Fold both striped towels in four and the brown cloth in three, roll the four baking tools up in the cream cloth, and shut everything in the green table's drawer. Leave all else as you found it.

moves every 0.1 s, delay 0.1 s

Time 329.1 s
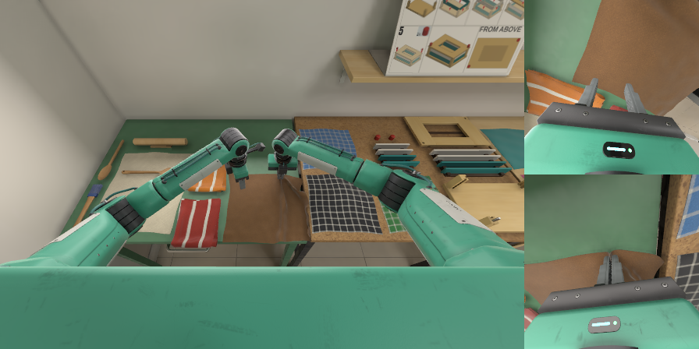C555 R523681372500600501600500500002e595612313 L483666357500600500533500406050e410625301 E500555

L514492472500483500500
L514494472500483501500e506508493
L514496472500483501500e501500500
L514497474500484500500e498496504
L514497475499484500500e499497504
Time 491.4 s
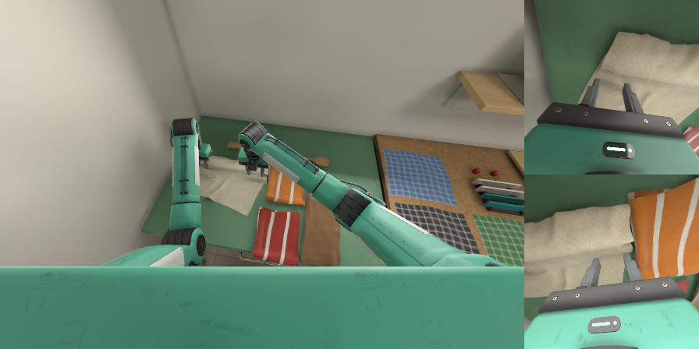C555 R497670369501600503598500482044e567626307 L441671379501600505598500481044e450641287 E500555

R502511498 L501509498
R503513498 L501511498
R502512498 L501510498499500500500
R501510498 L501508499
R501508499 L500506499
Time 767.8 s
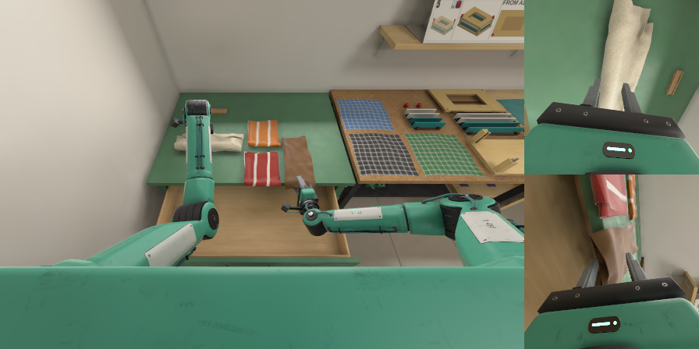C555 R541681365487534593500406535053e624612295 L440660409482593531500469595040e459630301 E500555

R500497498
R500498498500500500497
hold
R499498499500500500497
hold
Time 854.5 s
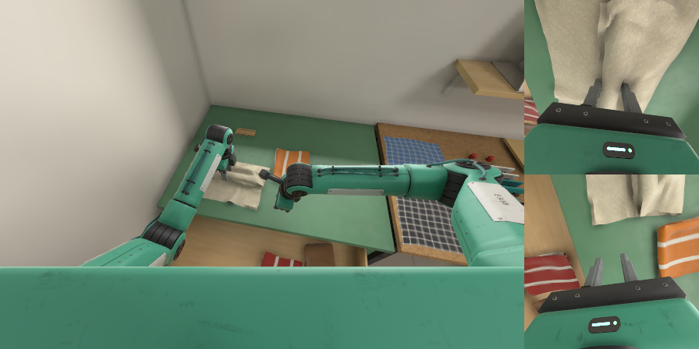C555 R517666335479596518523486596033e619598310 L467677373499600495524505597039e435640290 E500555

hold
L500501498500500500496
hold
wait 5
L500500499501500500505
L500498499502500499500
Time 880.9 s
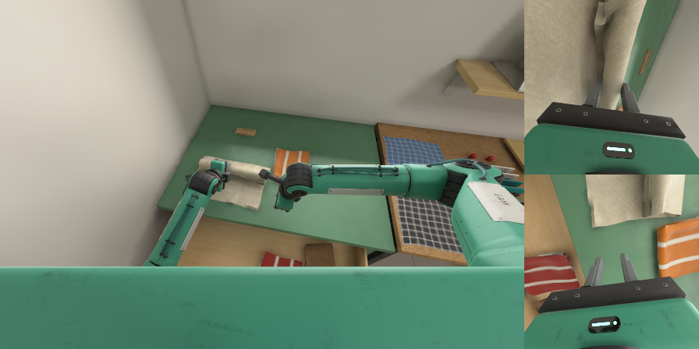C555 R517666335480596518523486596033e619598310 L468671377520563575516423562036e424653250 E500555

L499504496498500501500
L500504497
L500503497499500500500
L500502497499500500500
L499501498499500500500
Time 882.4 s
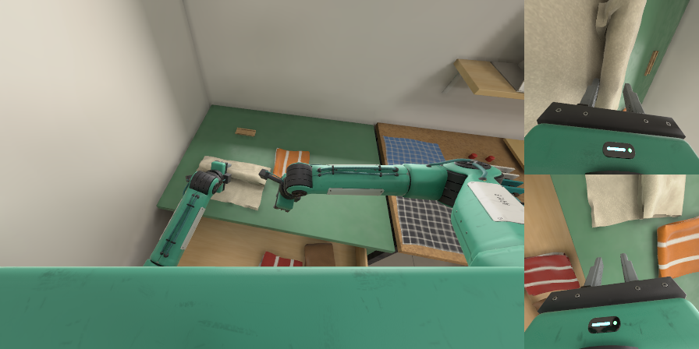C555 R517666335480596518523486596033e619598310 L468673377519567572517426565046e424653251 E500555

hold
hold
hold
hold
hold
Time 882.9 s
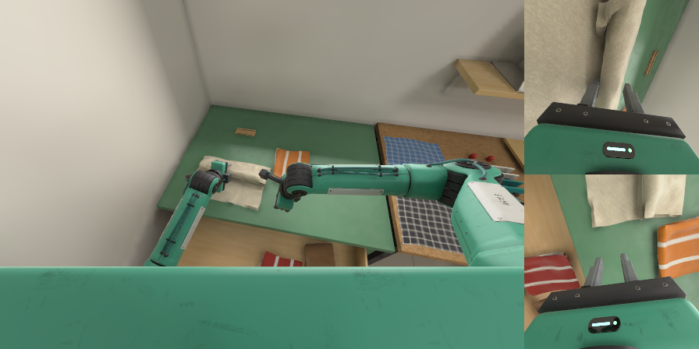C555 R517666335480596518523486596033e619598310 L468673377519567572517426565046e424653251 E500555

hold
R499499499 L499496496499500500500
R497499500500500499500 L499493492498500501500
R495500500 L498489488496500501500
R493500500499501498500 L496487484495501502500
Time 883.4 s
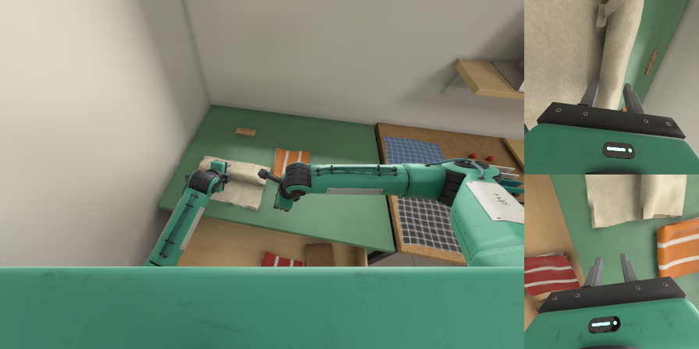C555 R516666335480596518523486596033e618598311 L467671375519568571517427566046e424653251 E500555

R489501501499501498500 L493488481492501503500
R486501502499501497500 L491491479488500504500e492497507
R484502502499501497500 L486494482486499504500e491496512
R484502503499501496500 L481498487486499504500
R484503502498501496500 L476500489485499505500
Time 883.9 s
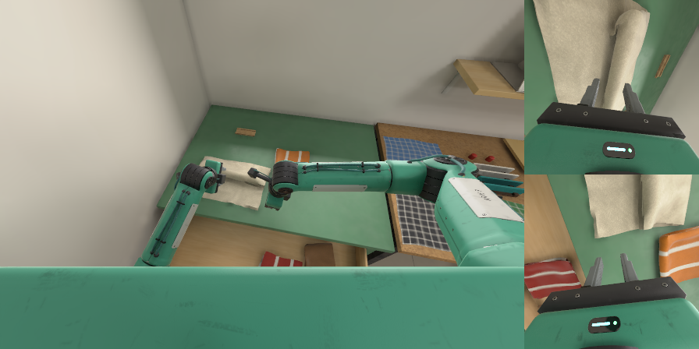C555 R509667337486598516524487596033e608600316 L461667365514583554521444580046e419652254 E500555

R483503502498501497500 L473500490485499505500
R481504503499501497500 L471500489485500504500
R480505503499501496500 L472501487485500504500
R479507503498501495500 L471505486486500504500
R479508503498500496500 L474509486488500503500
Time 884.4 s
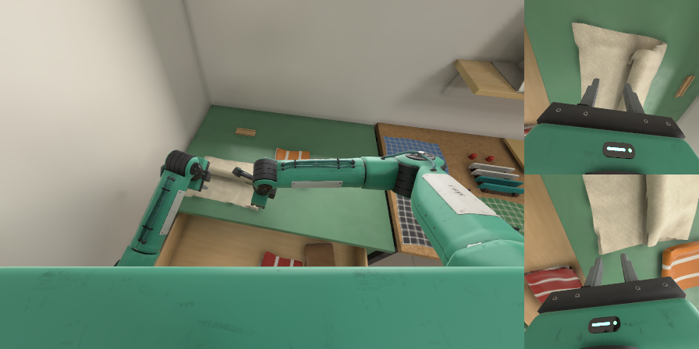C555 R500670338493599514525489596033e597602320 L448668360507594533524467591046e414649259 E500555

R481507503499500496500 L477510488490500502500e486495502
R484506502499501497500 L481509490492500502500
R488504501499501498500 L486507492494500501500
R492503501 L490505494496500501500
hold
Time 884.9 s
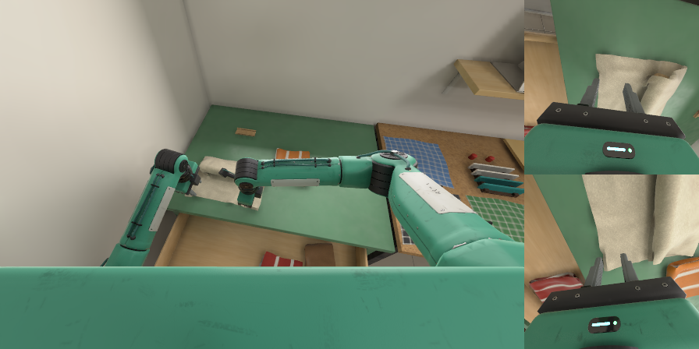C555 R491674340499599511525490596033e584604322 L437673354504598517525482595046e408647260 E500555

R499500499 L499500498
hold
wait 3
R502499500
L502498500
hold
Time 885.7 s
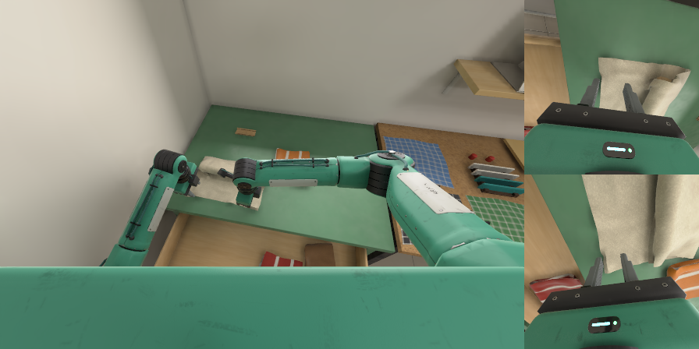C555 R491674340498599511525490596033e583604322 L437674354503599517525483595046e408647260 E500555

hold
hold
R500501498499500499494 L501501498499499500482
R500503498 L501503497498499500500
R500506497498500499500 L501506497496499501500
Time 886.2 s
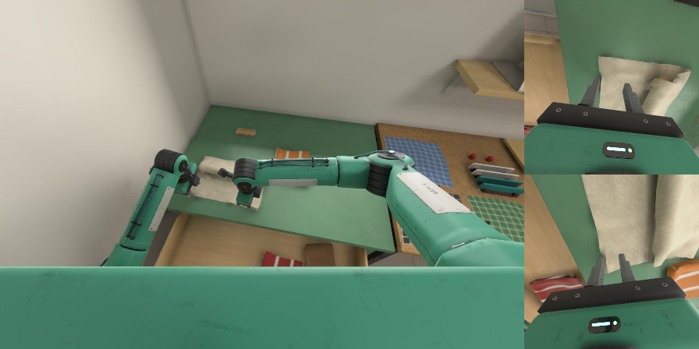C555 R491674340499599510525490596027e583604322 L437674354503599516524484596034e408647260 E500555

R501507497497500499500 L501507496495499501500
R501508497497500499500 L501508496494499501500
R500508497498500499500 L500507496495500501500
R500506496498500500500 L500506497496500501500
R500504497498500500500e497499501 L500504497497499501500
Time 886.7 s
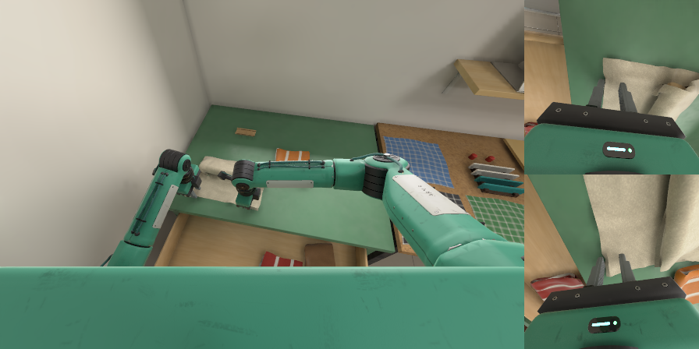C555 R491679339501600506525494597027e581606321 L437678352502600507524493597028e410647262 E500555

L501501498
L501500499499500500500
hold
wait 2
R501500499
R501501499 L500500499
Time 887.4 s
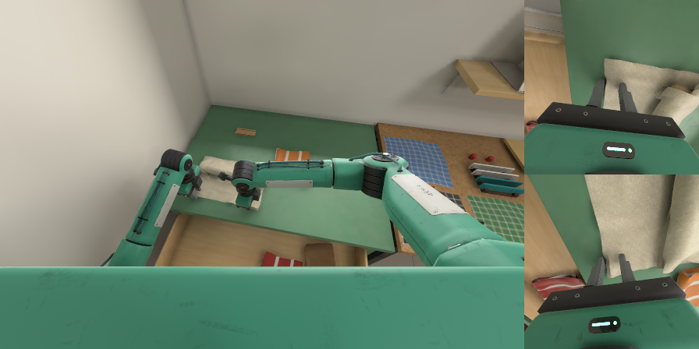C555 R491680339501600504525496597027e580606322 L437679352501600504523496597028e410647263 E500555

R501501499 L500501499
R501501499 L501502499
R500501499 L501501499
R500501499 L501501499
R500501499 L500501499
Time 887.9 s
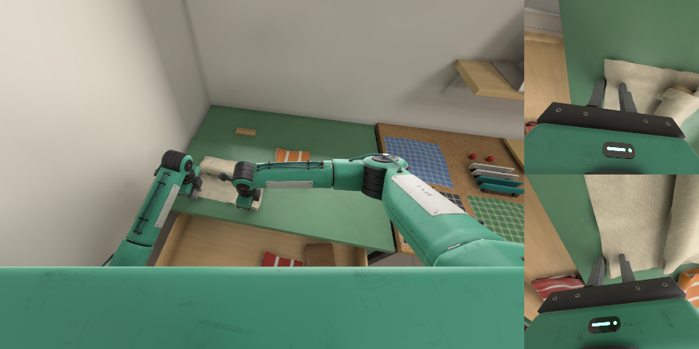C555 R491681339501600504525496597027e580606321 L437680352501600504523496597028e410647262 E500555

R501501499
hold
L501501499
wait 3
R501501499
hold
hold
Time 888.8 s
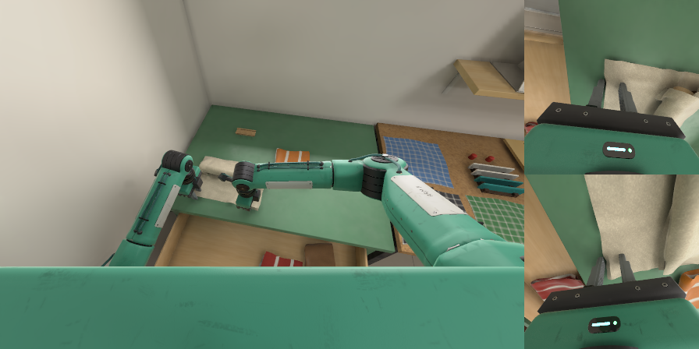C555 R491681339501600504525496597027e580607322 L437681352501600504523496597028e410647263 E500555

hold
L500500499
hold
hold
hold
L501501499
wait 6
R501501499500500500497 L500501499500500500497
hold
R501500500501500499497 L501500499500500500497
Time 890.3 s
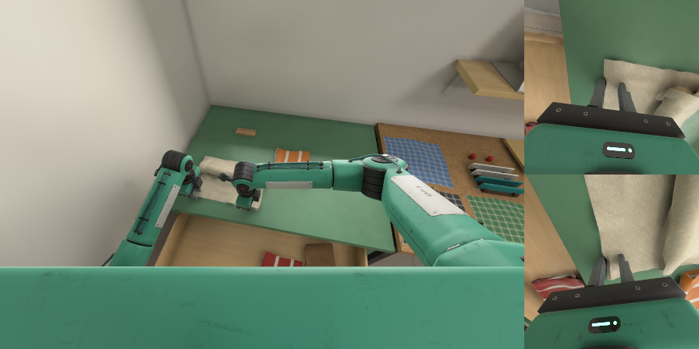C555 R491681339501600504525496597025e580607322 L437681352501600504523496597025e410647263 E500555

L501501499
R501501500500500500497 L501501500500500500497
R501501501
R501501502500500500497 L501501500500500500497
L501501501
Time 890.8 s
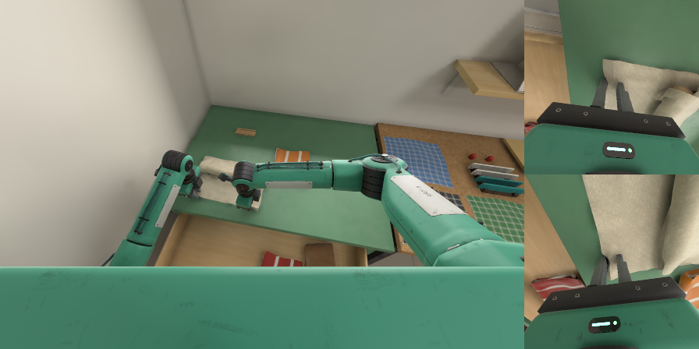C555 R491681339501600504525496597016e580607322 L437681353501600505523495597016e410647263 E500555

R501501501500500500497 L501501501500500500497
R501501501 L501501501
R501501501500500500497 L501501501500500500497
R501501502
R501501502500500500497 L501501500500500500497
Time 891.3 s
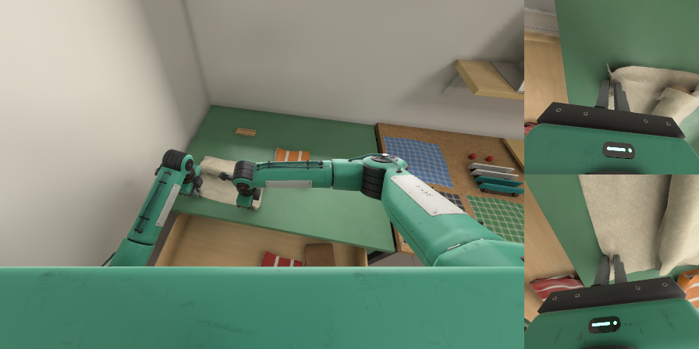C555 R491681340501600504525496597010e580606322 L437681354501600505523495597010e411647264 E500555

L501501501
R501500501500500500497 L501501501500500500497
R501501501 L501501501
R501501501 L501501501
R501501501 L501501501
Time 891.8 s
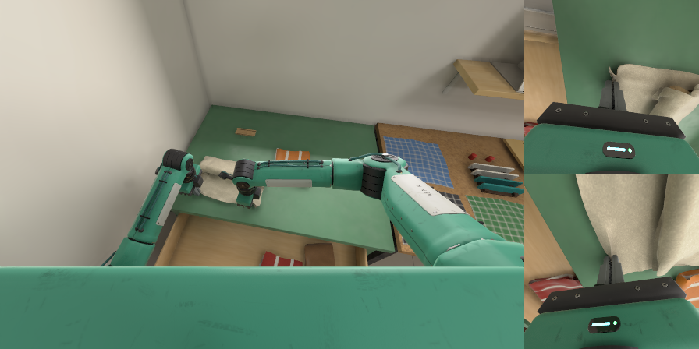C555 R491681341501600504525496597002e580606322 L438681354501600505523495597002e411647264 E500555

L501501501
R501501500500500500507 L501501501500500500507
L501501500
R501500500500500500507
hold
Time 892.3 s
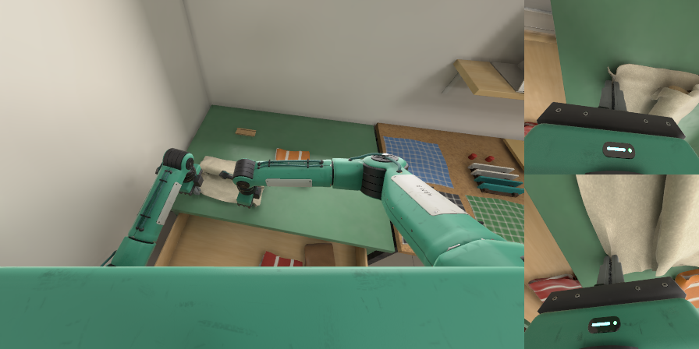C555 R491681341501600504525496597003e580606322 L438681355501600505523495597003e411647265 E500555

hold
hold
R500497499502500500500 L501497500501500500500
R500494500503500500500 L501493500502500500500
R501489501505500500500 L501488501504501499500
R502484501506500500500 L501484501505501499500
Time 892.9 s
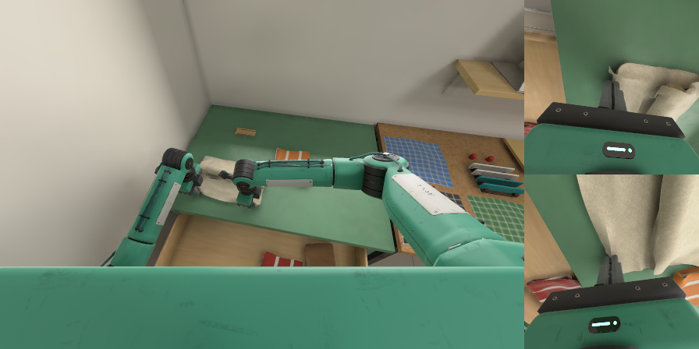C555 R491680341501600507525493597003e581606322 L438679355501600507523493597003e411647264 E500555

R502481502508500500500 L502480503507501498500
R503479505509500500500 L503478505508501498500
R503479507508500500500 L503478508507501498500
R503479510507500499500 L503479510506500499500
R504480512506500498500 L504479513507500499500
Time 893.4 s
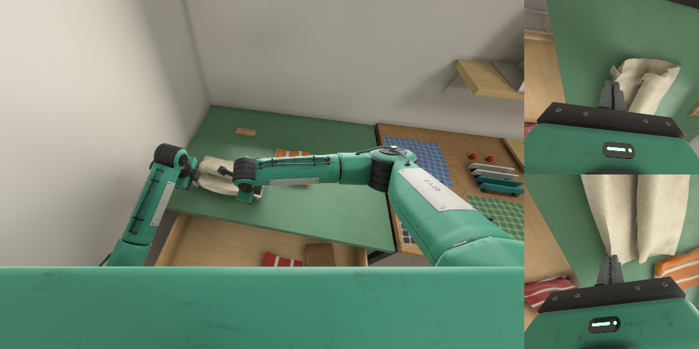C555 R493668345502598522525478594003e583600324 L439667359505598520524479595003e410647264 E500555

R504482513506500498500 L504481514507500498500
R505483514505500499500 L505482515505500498500
R505485515504500499500 L506484516504500499500
R505488517503500499500 L506487518503500500500
R506490519e502488505 L506489520502500500500
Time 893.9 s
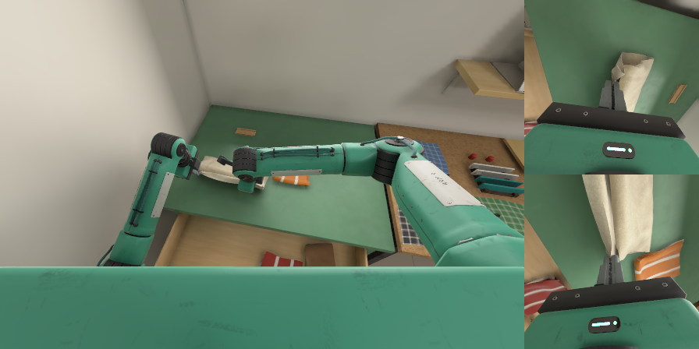C555 R494661352504595530524470592003e584596326 L441659366507596528524471593003e412646268 E500555

R506492519 L506491520500500500500
R506494519498500501500 L506494520498500501500
R506496518496500501500 L506496520497500501500
R506497519496500502500 L506497519496500501500e506488527
R506500518495500502500 L506500518494500502500
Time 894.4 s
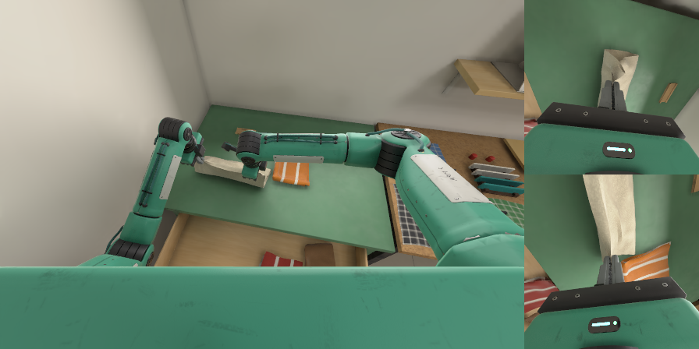C555 R497658364503597526524474594003e586591328 L444656378506597524524475594003e416641283 E500555

R506503517493500502500 L505503518492500502500
R505506516491500503500 L505505518491500502500
R504508515490500503500 L505508517490500503500
R504509513489500503500 L504510515490500503500
R504511512489500503500 L504512513489500503500
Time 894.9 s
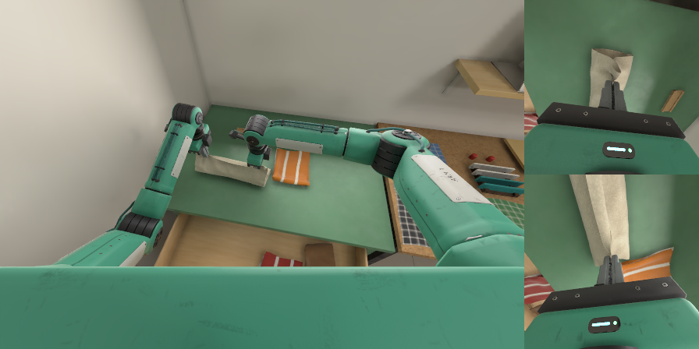C555 R499661372499599511525490596003e585592328 L446660387502600509525491597003e421634295 E500555

R504513510489500503500 L503514510489500503500
R503515508489500503500 L503516508489500503500
R502515505490500503500 L502515505490500503500
R501513501491500502500 L501513502492500502500
R501509500493500502500 L500510500494500502500
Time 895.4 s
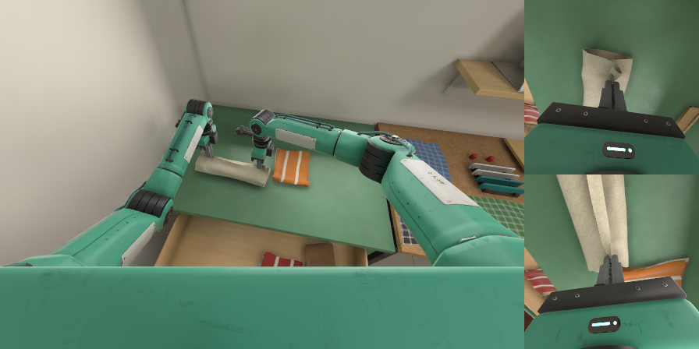C555 R501669376494599490525511596003e579596327 L448668392497599488525512596003e428625306 E500555

R501506499496500501500 L500507499496500502500
R501503498498500500500 L501503499498500501500
L501500499
hold
hold
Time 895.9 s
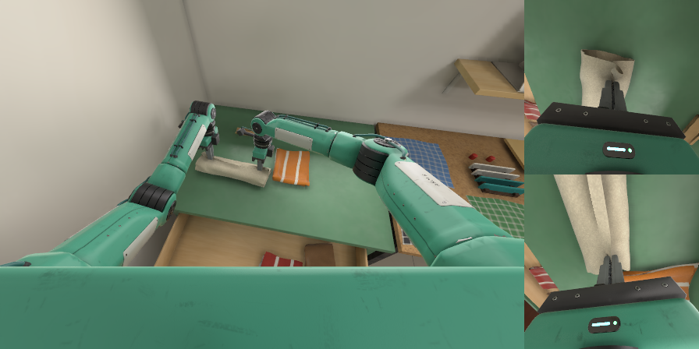C555 R501671376493598484525517595003e576598326 L448671392495598483524518595003e430623310 E500555

hold
hold
hold
hold
hold
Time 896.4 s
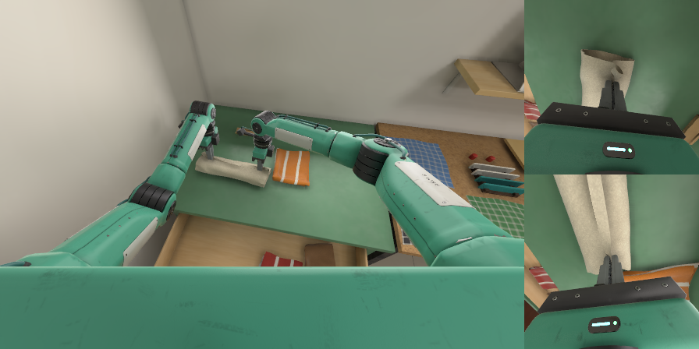C555 R501671376493598484525517595003e576598326 L448671392495598483524518595003e430623310 E500555

hold
hold
hold
hold
hold
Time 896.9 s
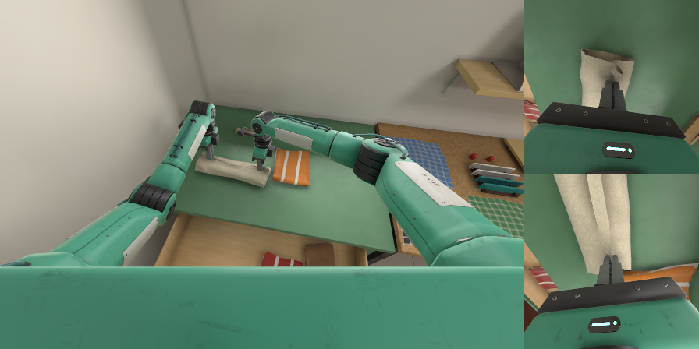C555 R501671376493598484525517595003e576598326 L448671392495598483524518595003e430623310 E500555

hold
hold
hold
R501500501 L500499500
R501500503 L501500501
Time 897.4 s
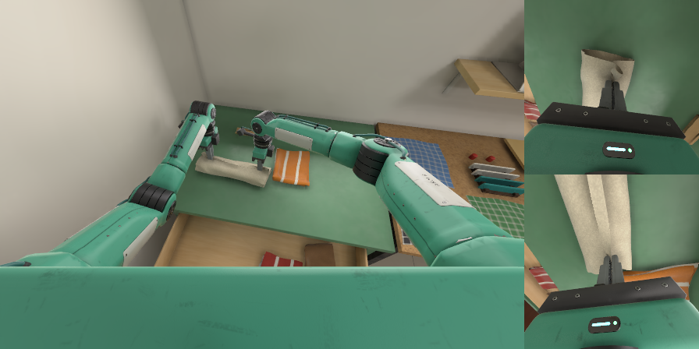C555 R501671377493599484525517595003e576598326 L448671392495598483524518595003e430623310 E500555

R501500504
R502500503 L501499501
hold
R501499500
hold
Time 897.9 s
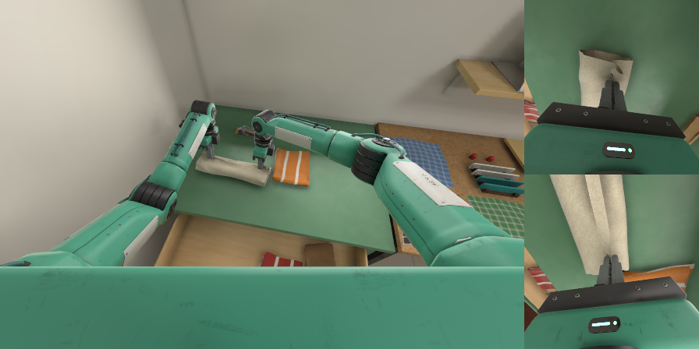C555 R502672378493598484525517595003e575597326 L448671393495598483524518595003e431622311 E500555

R500499499
hold
hold
L500499498
hold
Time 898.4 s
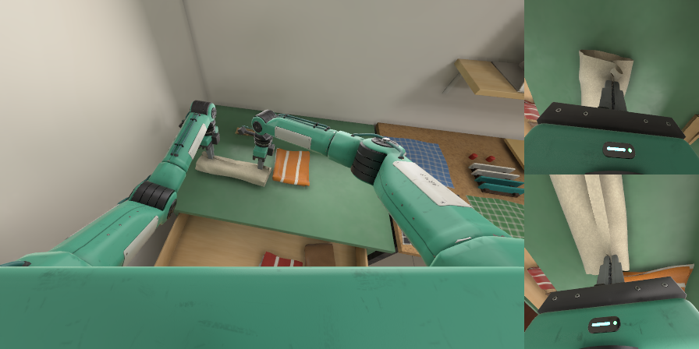C555 R501672378493598484525517595003e575597326 L448671393495598483524517595003e431622310 E500555

hold
hold
hold
hold
R501499499500500500517 L500499499500501499517
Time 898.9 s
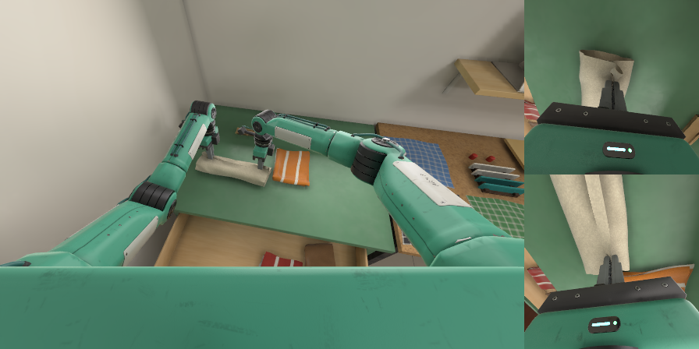C555 R501672378493598484525517595003e575597326 L448671393495598483524518595003e431622310 E500555

R501499501 L501499501
R501499503 L501499502500500500500
R501499503 L502498503
R502499503 L501498503
L501498502
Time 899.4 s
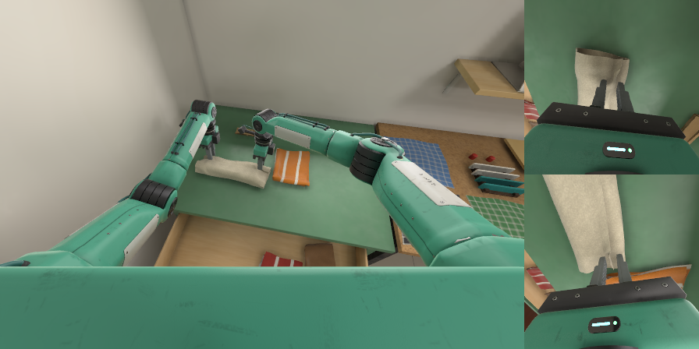C555 R502672380493598484525517595020e574597326 L448671394496598483525518595020e432621311 E500555

hold
hold
hold
R501499500 L500499500
R501499502 L501500502
R501499504500500501500 L502500503
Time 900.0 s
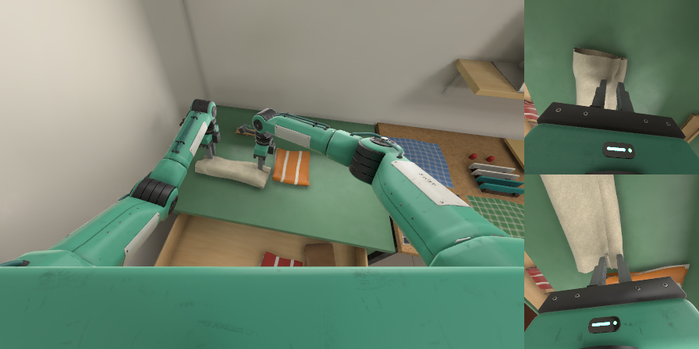C555 R502672381493598484525517595020e573597327 L448671396496598483525518595020e432619313 E500555

R501499505 L502500504
R503500506 L502500506
R503500508 L502499507
R503500509 L503500508
R502500508 L503500508
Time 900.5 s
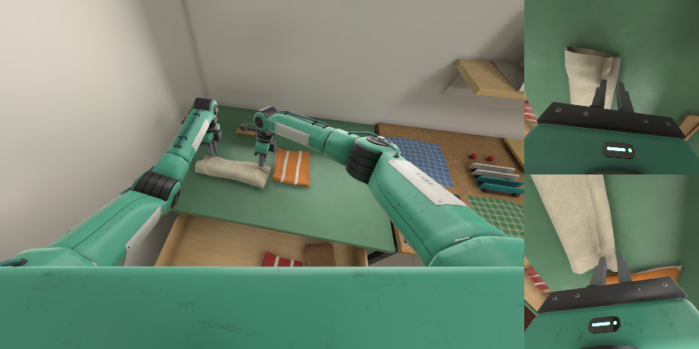C555 R503672385492598484524518595020e571597327 L449672399496598483525518595020e434616315 E500555

R502500506 L502499506
R503500505 L501499504
R502499504 L501498503
R501499503 L501499501
R501499501
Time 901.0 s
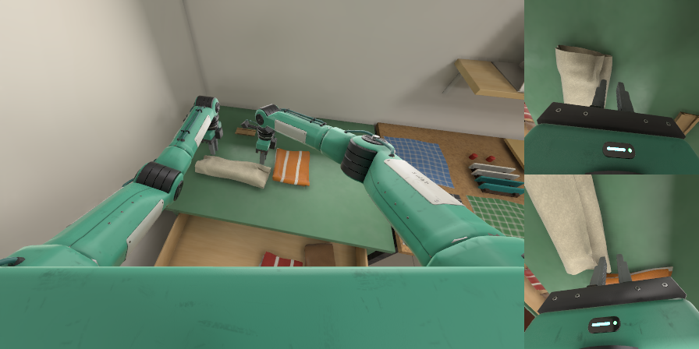C555 R504673388492598484524518595020e568596327 L450672402496598483525518595020e437612319 E500555

L501499499
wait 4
R500499498
hold
hold
hold
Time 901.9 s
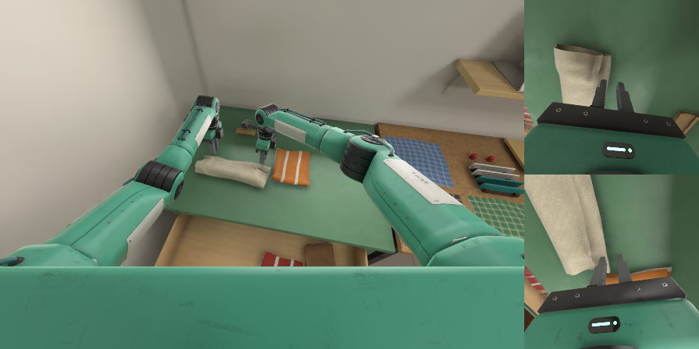C555 R504673388492598484524517595020e567596327 L450673403496598483525518595020e437611319 E500555

R500495499502499500500 L499495499502499500534
R500491499504499500500e507494502 L497491500505498500500
R501487499507498500500 L496488501507498499500
R501484499509498500500 L495486501509497498500
R501484499510498499500 L493485503512496498500
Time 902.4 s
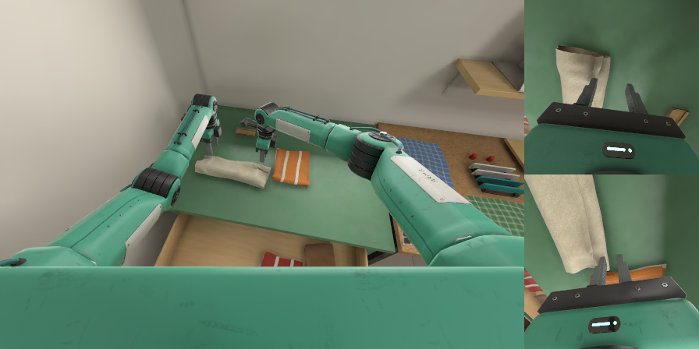C555 R504669388492599492522510597020e572594328 L449669403497600490523510597054e435615317 E500555

R501484501511498499500 L492486504513496498500
R501485502510498500500 L491486505513495498500
R502487503508499500500 L492487505514495498500
R503489504507500500500 L491489506514495498500e487511486
R503490504507500500500 L492490506513495498500
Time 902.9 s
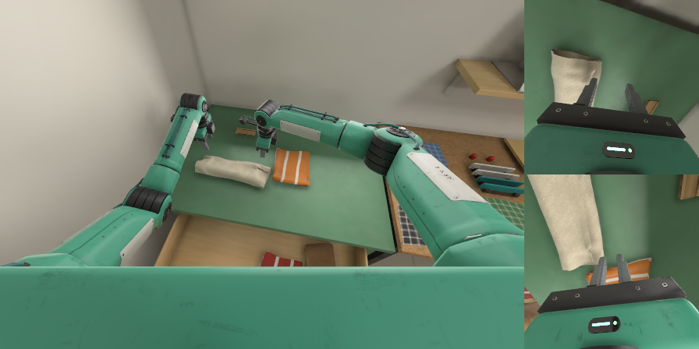C555 R505662390493599510520492598020e582590328 L444662407501598517513483598054e426625306 E500555

R503492504506500500500 L493492505512495498500
R503494504505500500500 L494495504510496499500
R503496503504500500500 L495497503508497499500
R503498502503500500500 L497498502505498499500
R502499501 L498498501503499500500
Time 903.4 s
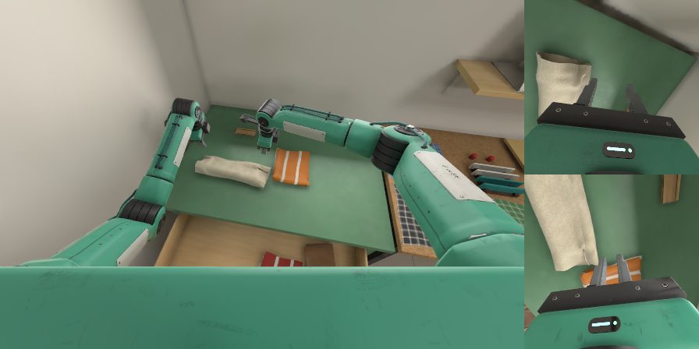C555 R506659392493598518520484597020e584589328 L441660409502594533506467594054e423629302 E500555

hold
R500499499
hold
B499500500
B492501496
B480502489
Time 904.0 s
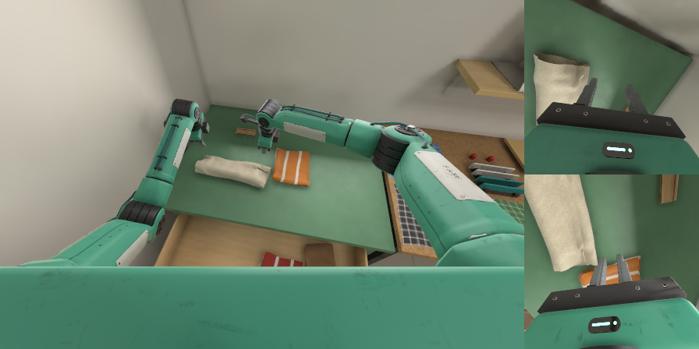C555 R506660392493598519520483597020e585589328 L441660409501594534506466594054e422630301 E500555

B465503481
B453504474
B444506470
B439507467
B440506467
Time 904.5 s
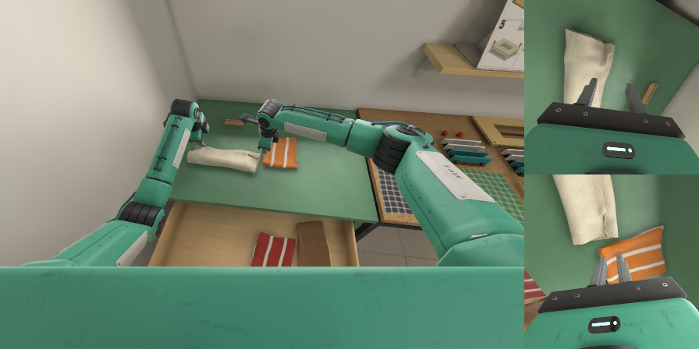C555 R506659392493598519520483597020e584589332 L440659409501594534506466594054e421630303 E500555

B445506470
B451505473
B462504479
B476502487
hold
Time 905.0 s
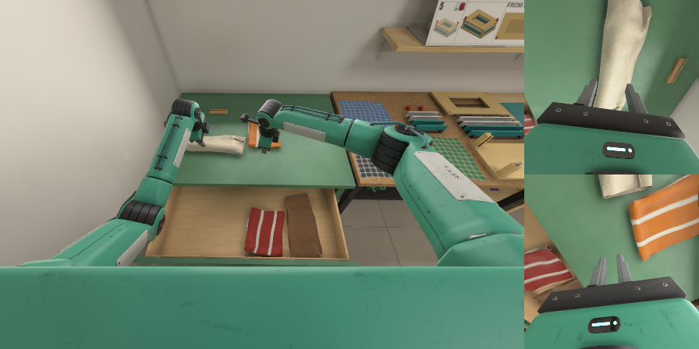C555 R506659394493598519520482596020e584590330 L440659411501594535506465594054e422630303 E500555

hold
hold
hold
hold
hold
